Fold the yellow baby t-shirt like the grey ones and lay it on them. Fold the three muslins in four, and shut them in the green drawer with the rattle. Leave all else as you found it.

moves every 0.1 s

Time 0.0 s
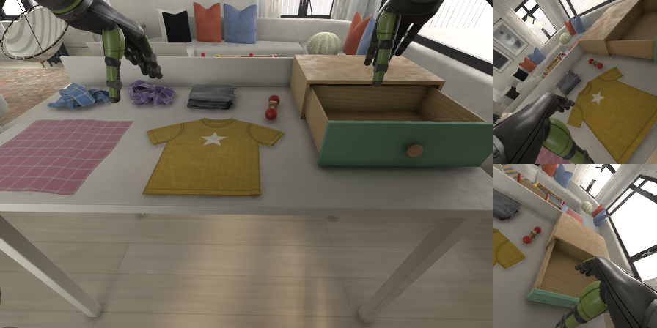C540 R563532362500600500531500595096t515488623i521606624m504606625r487607622l472604602e590523283 L452537357500600500470500405096t515512623i521394624m504394625r487393622l472396602e393534300 E518540

R501499498 L501499499
R501497499 L501497499
R501492499e499493501 L501492498e500493500
R500486498e500486500 L501485498e499486500
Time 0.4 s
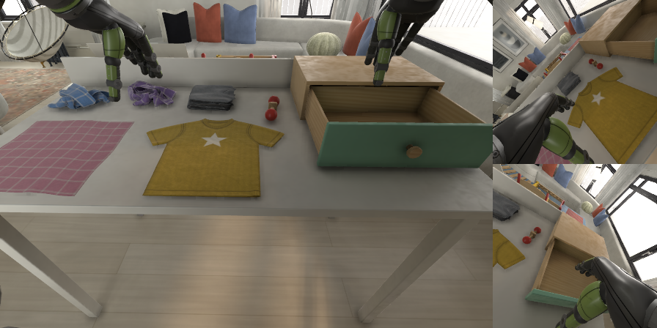C540 R563532362500600500531500595096t515488623i521606624m504606625r487607622l472604602e590523283 L452537357500600500470500405096t515512623i521394624m504394625r487393622l472396602e393535300 E518540

R500479498e500481500 L501479498e500481500
R501475498e498478500 L500475499e501478501
R501472499e496475500 L500472499e502476501
R501475499e497477500 L501475498e501478501
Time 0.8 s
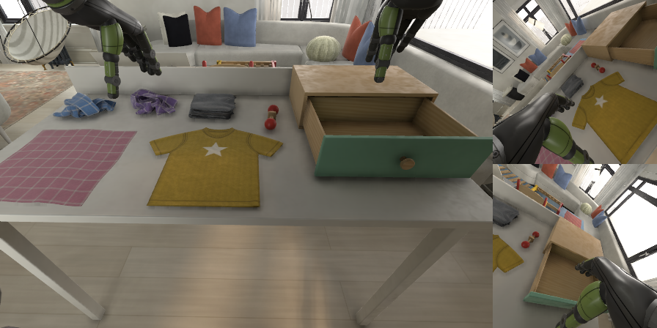C540 R563530362500600500531500595096t515488623i521606624m504606625r487607622l472604602e590523282 L451535357500600500470500405096t515512623i521394624m504394625r487393622l472396602e393534301 E518540

R500479498e499480501 L501478498e500480501
R501480498e500480501 L501479499e500480500
R501479499e500480500 L501478499e500479500
R501477499e499478500 L501477498e500479500
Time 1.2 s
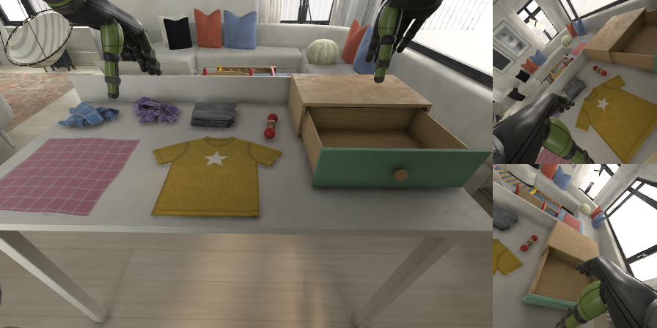C540 R563531362500600500531500595096t515488623i521606624m504606625r487607622l472604602e590523282 L452535357500600500470500405096t515512623i521394624m504394625r487393622l472396602e394534301 E518540

R501477498e499479500 L501477498e500479500
R501479498e500481500 L500479498e500480500
R501480498e500481501 L500479499e500480500
R501478499e499479501 L501478499e500479500
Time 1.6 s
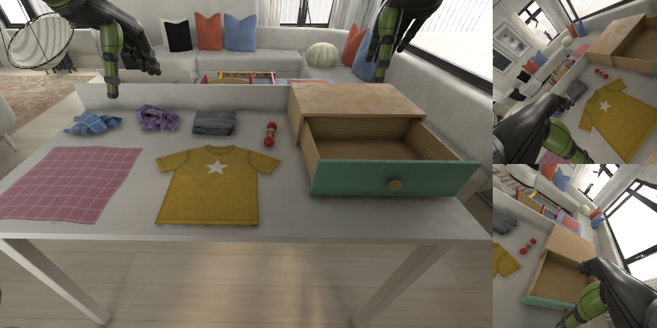C540 R563531362500600500531500595096t515488623i521606624m504606625r487607622l472604602e590523282 L451535357500600500470500405096t515512623i521394624m504394625r487393622l472396602e394535301 E518540

R501478499e499478500 L501478498e500479500
R500481498e501481500 L501481498e499481499
R501487498e503486501 L501487498e498485499
R501493498 L501493498e499493500
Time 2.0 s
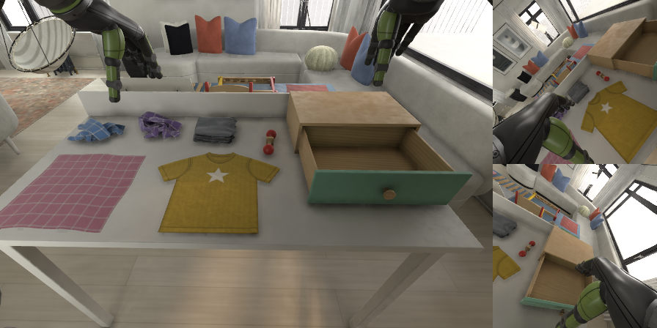C540 R563533362500600500531500595096t515488623i521606624m504606625r487607622l472604602e590523282 L452537356500600500470500405096t515512623i521394624m504394625r487393622l472396602e393535300 E518540

Le500498500
hold
R500498498
hold
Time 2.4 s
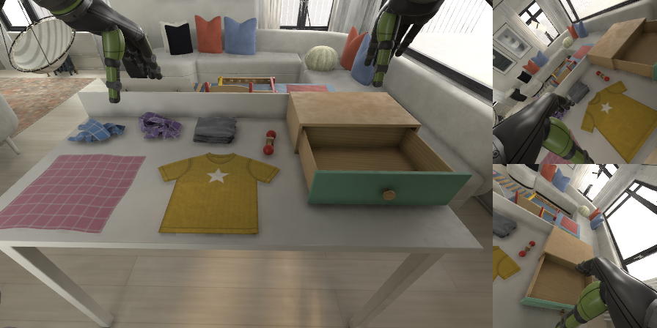C540 R563533362500600500531500595096t515488623i521606624m504606625r487607622l472604602e591523282 L452537356500600500470500405096t515512623i521394624m504394625r487393622l472396602e393534300 E518540

hold
L501498499 B505505506
B514513517
B525524530
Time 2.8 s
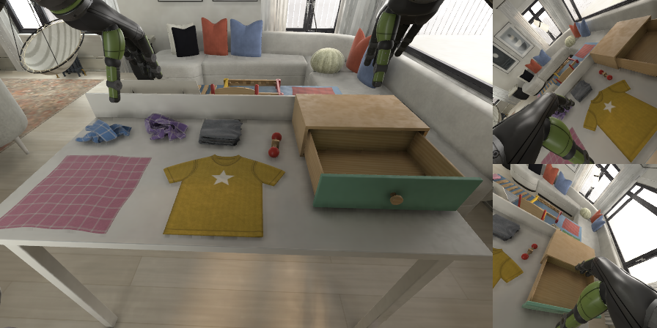C540 R563532363499600500531500595096t515488623i521606624m504606625r487607622l472604602e590523282 L451536357500600500470500405096t515512623i521394624m504394625r487393622l472396602e393534302 E518540

B534533540
B539539548
B542541551
B541541550
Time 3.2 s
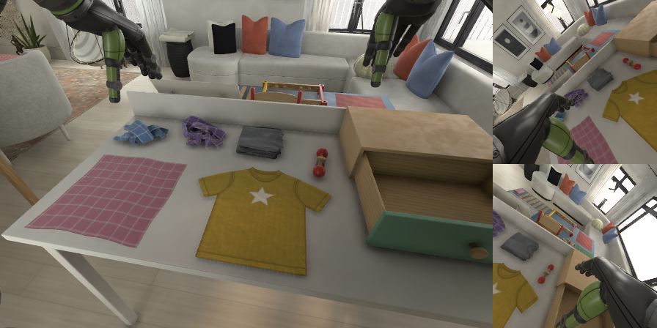C540 R563533363500600499531501595096t515488623i521606624m504606625r487607622l472604602e590523282 L451538357500600499470499405096t515512623i521394624m504394625r487393622l472396602e393534299 E518540

B537537546
B531531539
B522522528
B512512515
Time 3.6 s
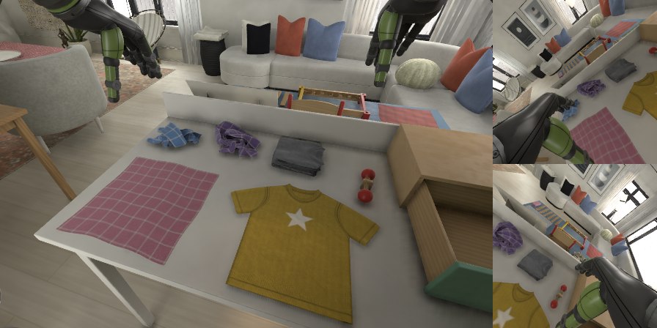C541 R563533361500600499531501595096t515488623i521606624m504606625r487607622l472604602e592522280 L452537355501600499470500405096t515512623i521394624m504394625r487393622l472396602e394534298 E518540

hold
hold
hold
hold
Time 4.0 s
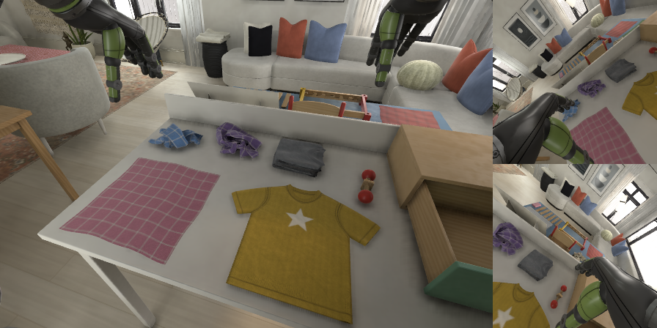C540 R564532362499600500531500595096t515488623i521606624m504606625r487607622l472604602e591523283 L452536356500600500470500405096t515512623i521394624m504394625r487393622l472396602e392534301 E518540

hold
hold
hold
hold
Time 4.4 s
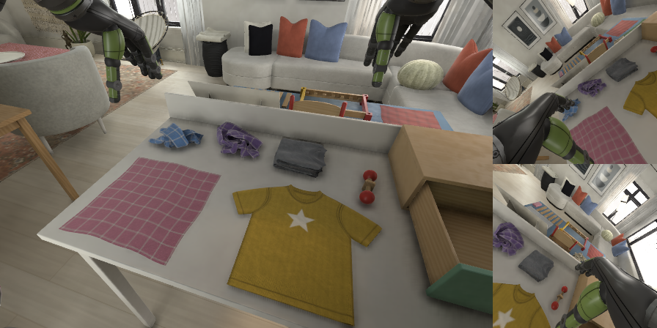C540 R563533362500600499531501595096t515488623i521606624m504606625r487607622l472604602e591523282 L452537357500600499470500405096t515512623i521394624m504394625r487393622l472396602e393534300 E518540

hold
R501499498 L501499498 E492507
E470524
E444544
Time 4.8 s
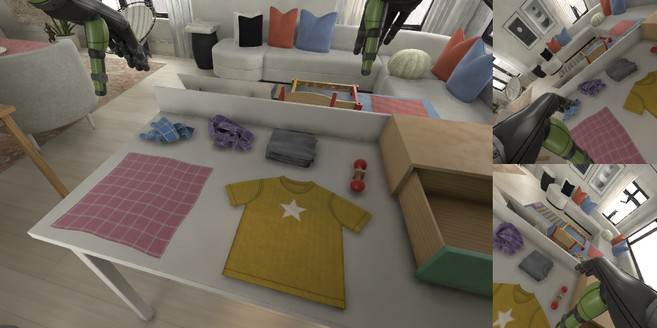C542 R558532365500600500527500596096t515488623i521606624m504606625r487607622l472604602e588522286 L447537355500600500473500404096t515512623i521394624m504394625r487393622l472396602e390534297 E515542

E431554
E441546
L502498498
hold
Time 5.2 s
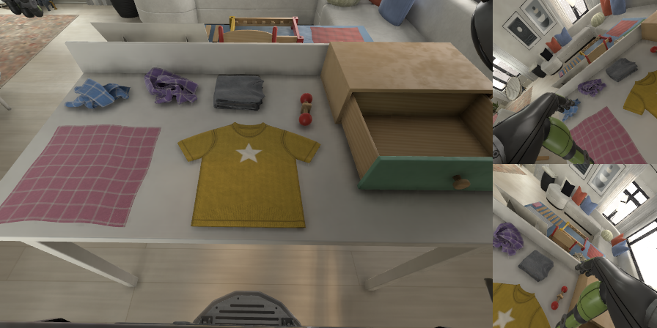C553 R523529377500600500503500600096t515488623i521606624m504606625r487607622l472604602e572518309 L417533340500600500498500400096t515512623i521394624m504394625r487393622l472396602e377530269 E501553

hold
hold
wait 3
R501499498
R499500498500500502500
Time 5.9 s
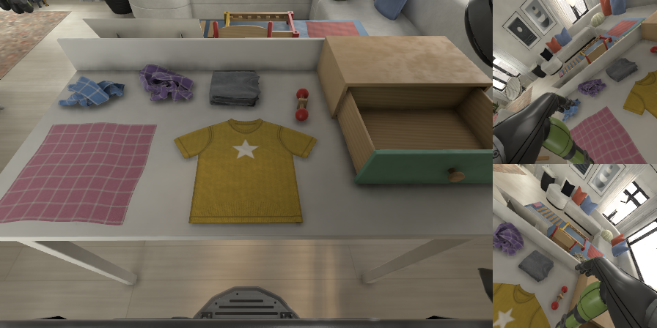C554 R520528378500600500501500600096t515488623i521606624m504606625r487607622l472604602e570518310 L415533339500600500500500400096t515512623i521394624m504394625r487393622l472396602e377530267 E500554

R495501498500499505500
R489502498500499509500e502503501
R484503498499499513500e503503501
R480504496498498517500e507506501
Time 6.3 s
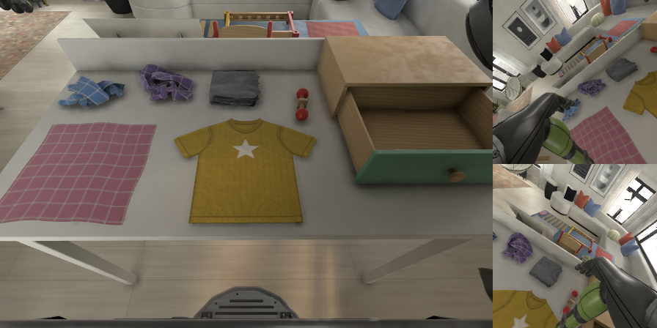C554 R514529378488599499499501600096t515488623i521606624m504606625r487607622l472604602e572519310 L415533339500600500500500400096t515512623i521394624m504394625r487393622l472396602e377530267 E500554

R475503494497498520500e508508501
R471501491495499524500e508509501
R468499488493499528500e510511501
R467496484490500532500e513513501
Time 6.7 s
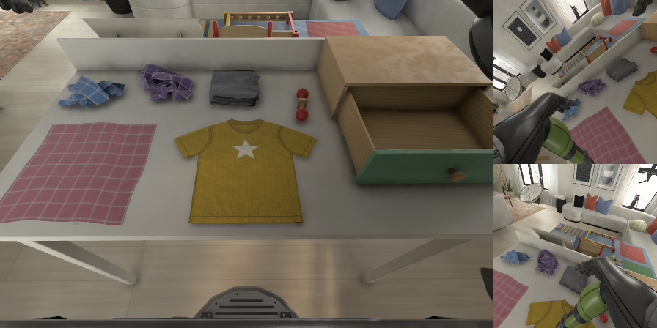C554 R500530374454589491496507600096t515488623i521606624m504606625r487607622l472604602e576523311 L415533339500600500500500400096t515512623i521394624m504394625r487393622l472396602e377530267 E500554

R467490480486501535500e513513501
R469484478481502538500e514514500
R473478476477502540500e515515499
R479473476472503542500e517517498
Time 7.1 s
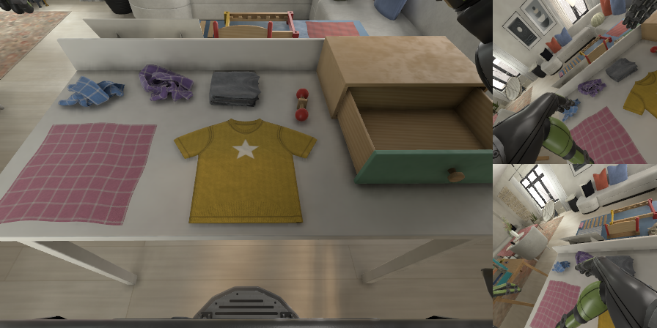C554 R484523365415547475488529595096t515488623i521606624m504606625r487607622l472604602e582529311 L415533339500600500500500400096t515512623i521394624m504394625r487393622l472396602e376530267 E500554

R487469479467504543500e518518497
R496465483462504544500e516519498
R506465489457503544500e516519497
R516467497452503543500e517518495
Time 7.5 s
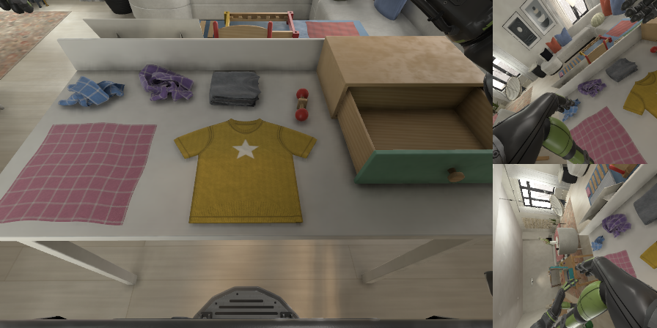C554 R482504358410461480458564564096t515488623i521606624m504606625r487607622l472604602e590536309 L415533339500600500500500400096t515512623i521394624m504394625r487393622l472396602e376530267 E500554

R521475505448502542500e515519495
R517485508446500540500e511518496
R506499508444497536500
R494512506442494532500
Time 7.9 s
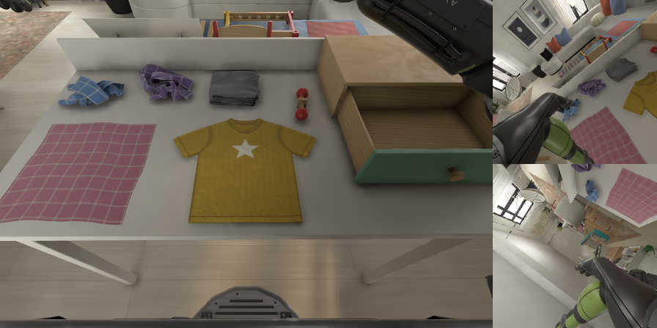C554 R488498364446423533420560508096t515488623i521606624m504606625r487607622l472604602e594543308 L415532339500600500500500400096t515512623i521394624m504394625r487393622l472396602e376530268 E500554

R487525505440493529500
R485538505440494526500
R486549502440496522500
R486558496439497519500
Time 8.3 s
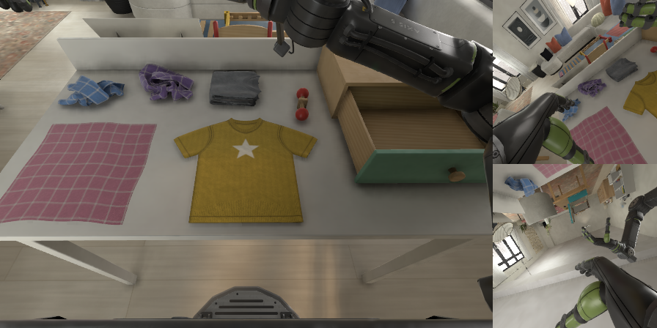C554 R482518368465463586406511467096t515488623i521606624m504606625r487607622l472604602e591547309 L415532339500600500500500400096t515512623i521394624m504394625r487393622l472396602e377530267 E500554

R486564488440499516500
R486569481442501512500
R488570473444503508500
R491568464447505504500
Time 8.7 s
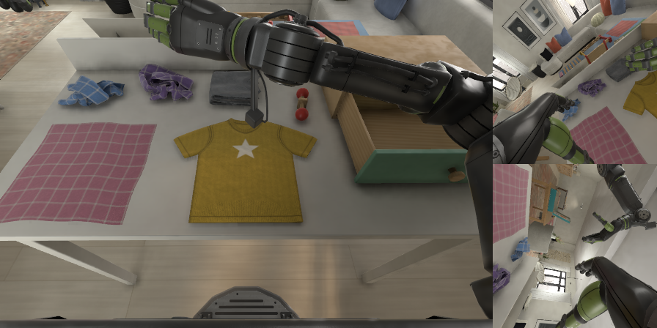C554 R476552359469537588407469480096t515488623i521606624m504606625r487607622l472604602e588551311 L415532339500600500500500400096t515512623i521394624m504394625r487393622l472396602e377530268 E500554

R496565458451506501500
R500560454455507499500e492506502
R503554452459507496500
R506545452464507494500
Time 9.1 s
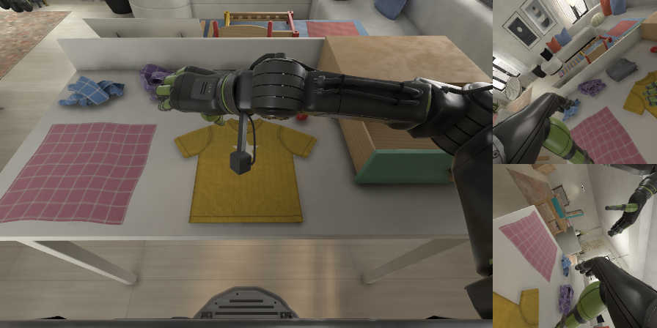C554 R476579338479584549406469512096t515488623i521606624m504606625r487607622l472604602e585555312 L415532339500600500500500400096t515512623i521394624m504394625r487393622l472396602e377530268 E500554

R509539454468507492500
R510532457472507492500
R511525461477506492500e495502501
R511519467481504492500e496500501
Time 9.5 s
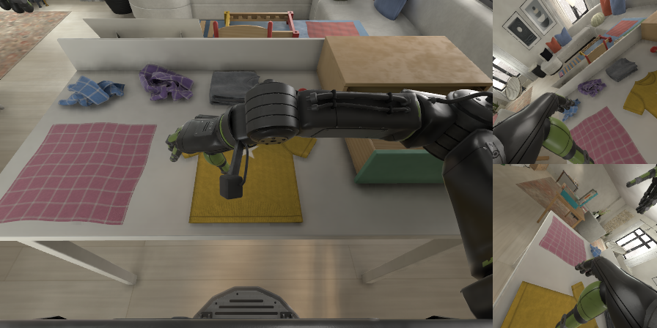C554 R481594319493599515405489530096t515488623i521606624m504606625r487607622l472604602e583559312 L415533339500600500500500400096t515512623i521394624m504394625r487393622l472396602e377530268 E500554

R510514473485503493500e497500501
R508511479489503495500
R505506486493502497500
R503502493
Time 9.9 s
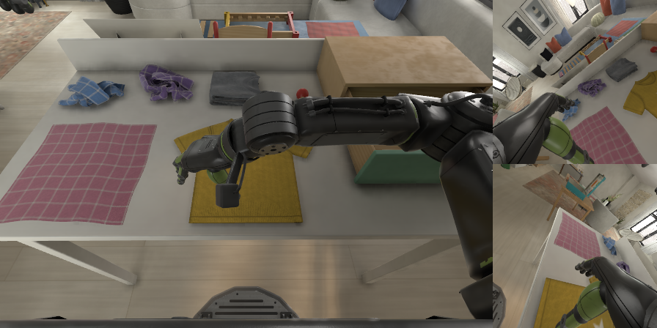C554 R484598310500600500406500534096t515488623i521606624m504606625r487607622l472604602e582559312 L415533339500600500500500400096t515512623i521394624m504394625r487393622l472396602e377530268 E500554

hold
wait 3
R501498499
hold
R501498498
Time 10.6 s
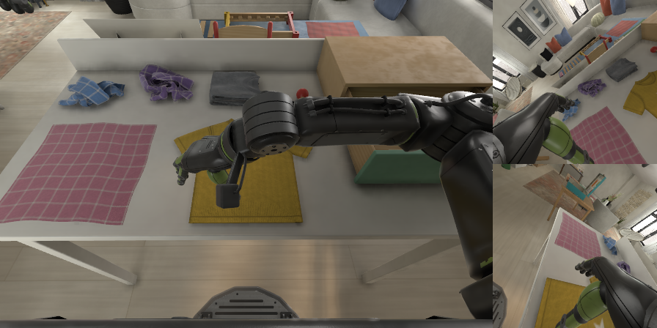C554 R484598310500600500406500534096t515488623i521606624m504606625r487607622l472604602e582559312 L415533339500600500500500400096t515512623i521394624m504394625r487393622l472396602e377530268 E500554

hold
hold
hold
Rt500510501i500490501m500489500r500489500l500492504 L510503503500503500500t500490501i500510501m500511500r500511500l500508504
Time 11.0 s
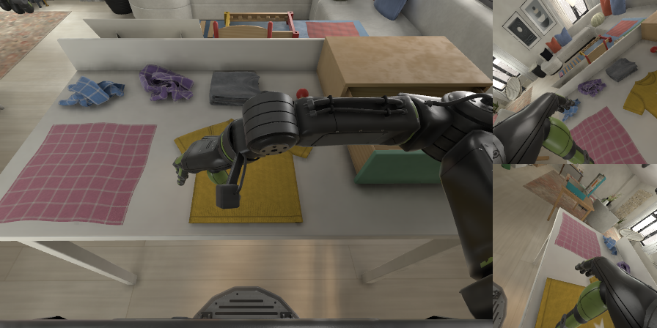C554 R484598310500600500406500534096t515488623i521606624m504606625r487607622l472604602e582559312 L415533339500600500500500400096t515512623i521394624m504394625r487393622l472396602e377530268 E500554

Rt500512501i500488501m500488500r500488500l500491505 L519509508500507500500t500489501i500512501m500512500r500512500l500509505
R502500500500499500500t500514501i500487500m500488500r500489500 L529516514500511500500t500486501i500513500m500512500r500512500
R502501500t500512500i500489500m500488500r500488500l501493503 L535521518500514500500t500488500i500511500m500512500r500512500l501507503
R501501499500499500500t500512500i500488500m500488500r500488500l501491503 L537525519500515500500t500488500i500512500m500512500r500512500l501509503
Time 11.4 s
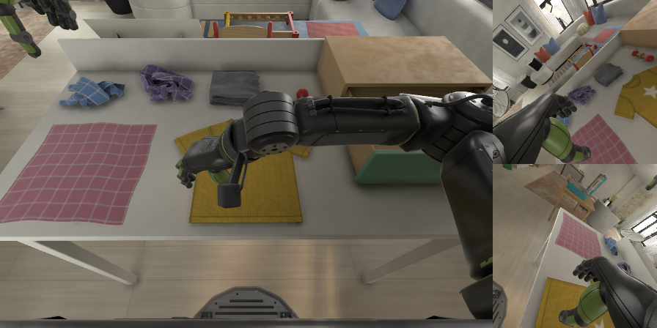C554 R484598310500600500406500533067t515506625i521587625m504588625r488589622l472593608e583559312 L428541346500600499482499402067t515494625i521413625m504412625r488411622l472407608e379531273 E500554

R501502499500499500500t500510500i500494500m500489500r500488500l500490502 L536526518500515500500t500489500i500506500m500511500r500511500l500510502
R501503498500499500500t500511500i500494500m500498500r500494500l500492501 L535526517501516500500t500489500i500506500m500502500r500506500l500508501
R501503498500499500500t500502500m500496500r500497500l500497500 L534527517501516500500t500498500m500503500r500503500l500503500
R501503499500499500500t501510498i500492499m500495499l500498500 L533528516500515500500t501490498i500508499m500505499l500502500e511507518
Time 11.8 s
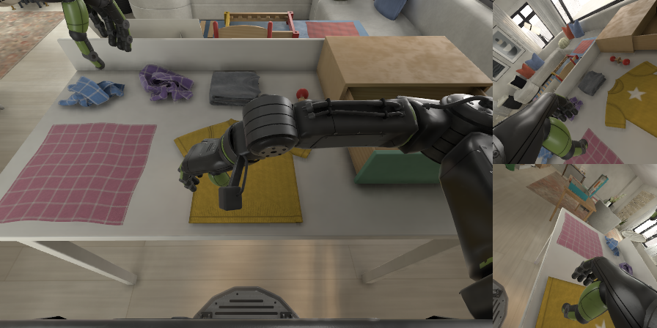C554 R484600310500600500405500531050t515515624i521580625m504581625r488580622l473584610e583560312 L443553354500600499459499409050t515485625i521420625m504419625r488419622l473416610e383534282 E500554

R501504499500499500500t502525494i500485498m500490498 L532529516500515500500t502475494i500515498m500510498
R501506499500499500500t500498500i500501500m500499500 L530529516501515499500t500502500i500499500m500501500
R501506499500498500500t499489502m500503501 L529530515501515499500t499511502m500497501
R501506499 L528531514501515500500
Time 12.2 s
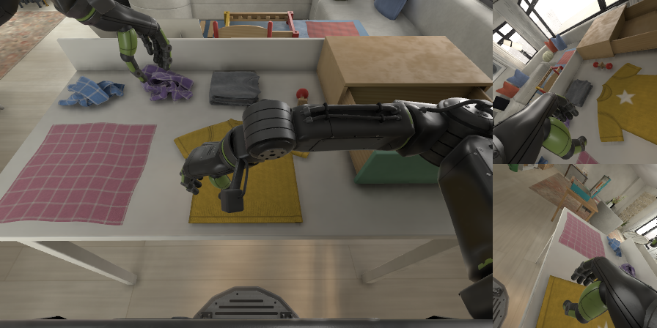C554 R484602310500600500404500529042t516520624i521576625m504577625r488580622l472582610e583561312 L454565361500600500442500419042t516480624i521424625m504422625r488420622l472418610e389539290 E500554

R501506499500499500500 L527532513500516500500
R501507499 L526532513500516500500
R501507499500499500500 L525533513501515500500
R501508498 L524533512501515500500e519515517
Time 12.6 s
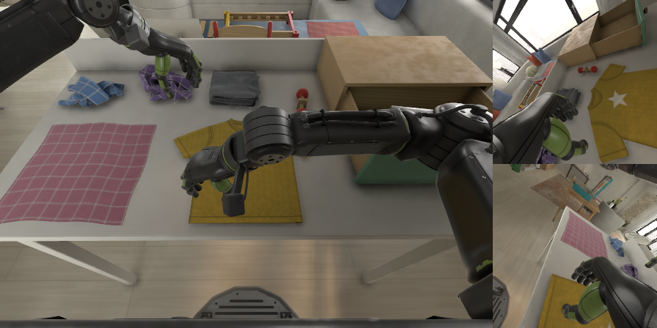C554 R484606310500600500404501528050t515515625i521579625m504579625r488580622l472582610e583563311 L466582368500600500422500437050t515485625i521421625m504421625r488420622l472418610e396546298 E500554

R501508498500499500500 L523534512501515500500e521516516
R501508499500498500500 L522534511500515500500e523517516
R501508499 L521535511500515500500
R501510498500498500500 L520536510501514500500
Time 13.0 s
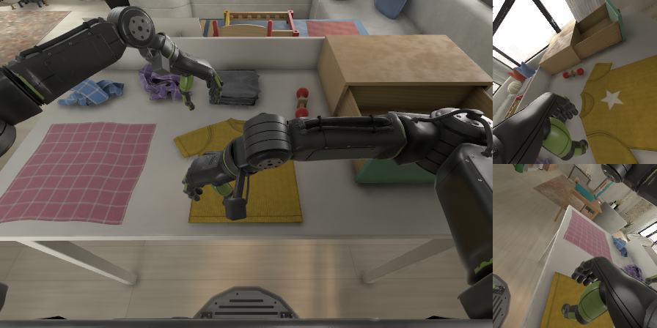C554 R484609310501600499403501526050t515515625i521579625m504579625r488580622l472582610e583565310 L476597373500600499410500456050t515485625i521421625m504421625r488420622l472418610e406552305 E500554

R500511498501498501500 L519535510501512500500
R501515499500497500500 L517539509500511500500
R501516499500497500500 L515539508500510500500
R500514499500498500500 L512532506501508500500
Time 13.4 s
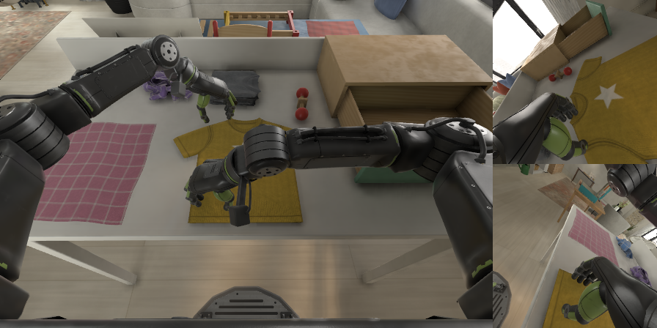C554 R484615310501600500402501522050t515515625i521579625m504579625r488580622l472582610e583569309 L482612377500600499405500470050t515485625i521421625m504421625r488420622l472418610e418562309 E500554

R500510498 L508523504501506500500
R500505498 L504511501
L501503499
hold
hold
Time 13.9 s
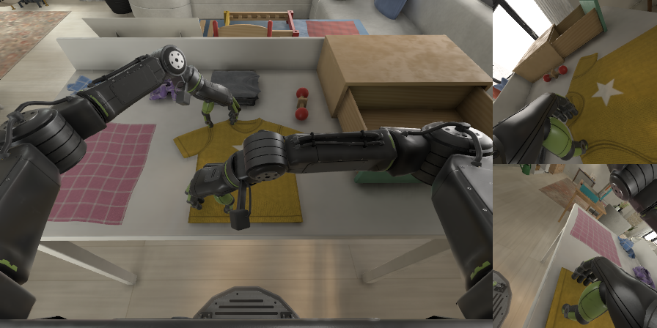C554 R484618309501600500402501521050t515515625i521579625m504579625r488580622l472582610e583571309 L484618378500600500403500475050t515485625i521421625m504421625r488420622l472418610e423566310 E500554

hold
L500498499500501500500
L500497498
L501497498
hold
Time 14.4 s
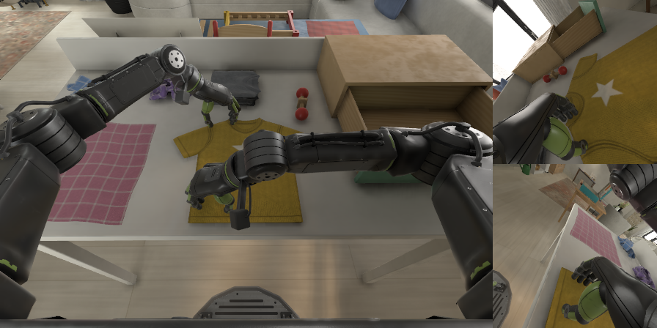C554 R484618309501600500402501521050t515515625i521579625m504579625r488580622l472582610e583571309 L484618378500600500403500476050t515485625i521421625m504421625r488420622l472418610e423565310 E500554

hold
R500500499 L501500499
R500508498 L502509501
R500515497 L502517504
R501513498 L502514503
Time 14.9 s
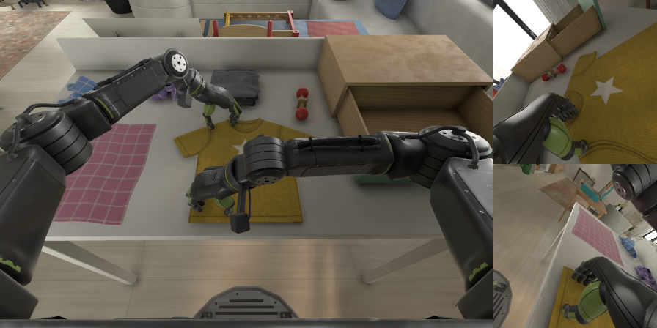C554 R484622309501600500402501521050t515515625i521579625m504579625r488580622l472582610e583573308 L484622380500600499403500476050t515485625i521421625m504421625r488420622l472418610e425567311 E500554

R501506499 L501506500
R501503499 L500503498
R500502499
R500502499
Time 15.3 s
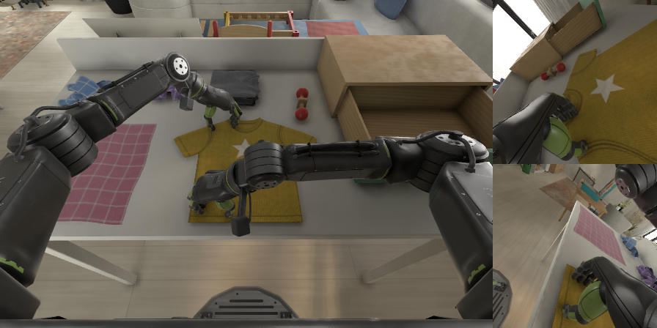C554 R484624309501600500402501521050t515515625i521579625m504579625r488580622l472582610e583574308 L485623380501600500403501476049t515486625i521421625m504421625r488420622l472418610e426568311 E500554

R500503499
R500503499500499500500
Li500499501m500499501
Lm500498501
Rm500501500 Lt501500499
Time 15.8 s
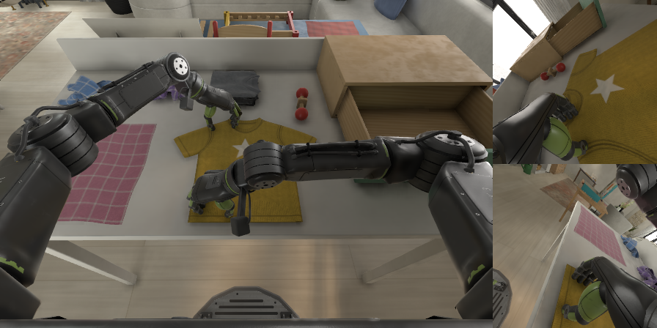C554 R484624309501600500402501520050t515514625i521579625m504579625r488580622l472582610e583574308 L485623380501600500403501476049t515486624i521422626m504421625r488420622l472418610e426568311 E500554

R501502499 Li501498500
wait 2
Rt500505499i500495500m500496500r500495500l500496500 Lt500495501i500505500m500505500r500505500l500504500
Rt500505500
Rt500505500i500495500m500495500r500495500 Li500506500m500505500r500505500
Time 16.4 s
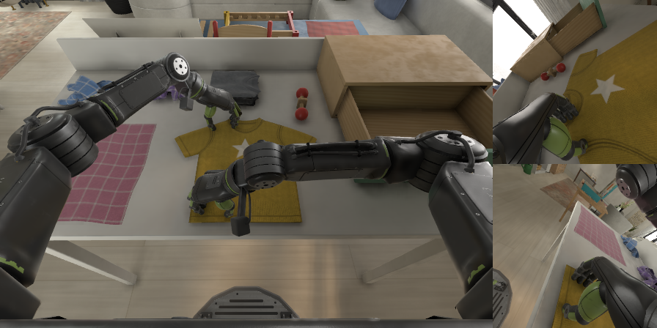C554 R484624309501600500402501520046t515516624i521576625m504576625r488577622l472579610e583574308 L485623380501600500403501476044t515483624i521424626m504424625r488423622l472421610e426568311 E500554

Rt500504500i500496500m500496500r500495500l500496500 Lt500496500i500506500m500505500r500505500l500504500
Rt500505500i500496500m500496500r500495500 Lt500495500i500506500m500505500r500505500
Ri500496500m500496500r500495500l500497500 Lt500495500i500506500m500505500r500505500l500503500
Rt500505500i500496500m500496500r500495500l500496500 Lt500495500i500506500m500505500r500505500l500504500
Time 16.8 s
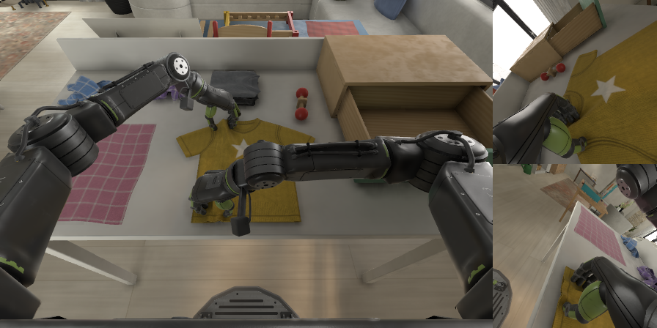C554 R484624309501600500402501520039t515518624i521571625m504571625r488571622l472575610e583574308 L485623380501600500403501476035t515480625i521430626m504430625r488429622l472425610e426568311 E500554

Rt500505500i500496500m500496500r500495500l500496500 Lt500495500i500506500m500505500r500505500l500504500
R500503500t500505500i500495500m500496500r500495500l500496500 Lt500494500i500507500m500505500r500505500l500504500
Rt501506500i500495500m500496500r500495500l500495500 L498503499t500494499i500507499m500505500r500505500l500505500
R501502499i500495500m500496500r500495500l500495500 Lt500494499i500507499m500505500r500505500l500505500
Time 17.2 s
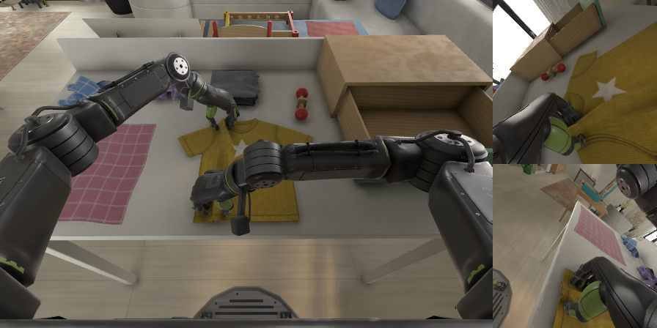C554 R484624310501600500402501520031t515520625i521566625m504566625r488564622l472570610e583574308 L485623380501600500403501476023t516474625i521437626m504436625r488436622l472430610e426568311 E500554

R501502499t500507500i500495500m500496500r500494500l500495500 Lt499494500i500506500m500505500r500505500l500505500
Rt500507500i500495500m500496501r500494500l500494500 Li500505500m500505500r500505500l500506500
Rt500507500i500495500m500496501r500494500l500494500 Lt499496500i500505500m500504500r500505500l500506500
Rt500507500i500495500m500495500r500494500l501494500 Lt499494500i500506500m500505500r500505500l500506500
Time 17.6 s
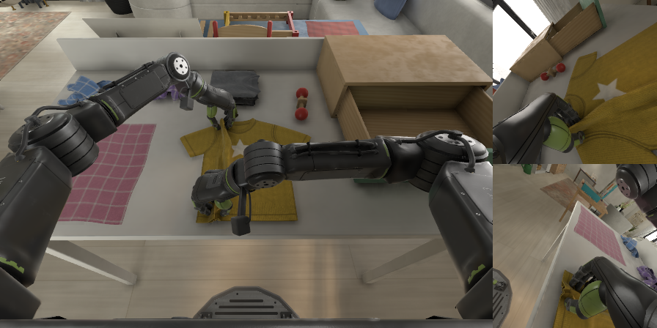C554 R484624309501600500402501520020t515526625i521560626m504561626r488557622l472562610e583574308 L485623380501600500403501476012t515470625i521443626m504443625r488442622l472438610e426568311 E500554

Rt500508500i500494500m500494500r500494500l501494500 Lt500494500i500506500r500505500l500506500
Rt501508500i500494500m500494500r500494500l500494500 Lt500494499i500506499m500504500r500506500l501506500
Rt501508499i500494500m500494500r500494499l500494500 Lt499493499i500507498m500505500r500506500l501506500
Rt501509499i500493499m500494499l500494499 Lt499493499r500506500l500506499
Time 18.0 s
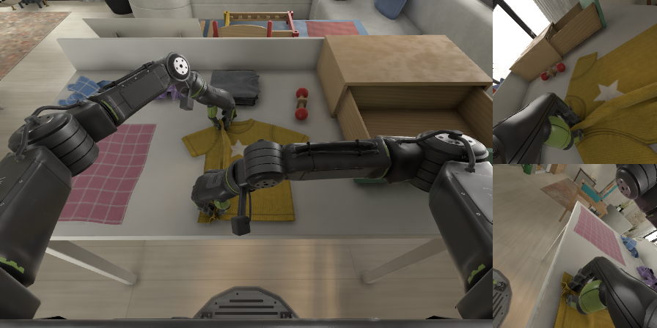C554 R484624310501600500402501520007t514532625i521555626m504555626r487550622l472555610e583574308 L485623380501600500403501476003t516466625i521449626m504447625r488449622l472445610e426568311 E500554

R500502499t501509499i500493498m500494499l500494499 L499502499t499498499m500505500l500506499
Rt501504499i500493498m500494499 Lt499495499i499501500m500501500
Rt501507498i500497499m500498499r500499500 Lt501478492i498510496m500505497
Rt502524492i499488496m501494497 Lt504462482i498518491m500508494
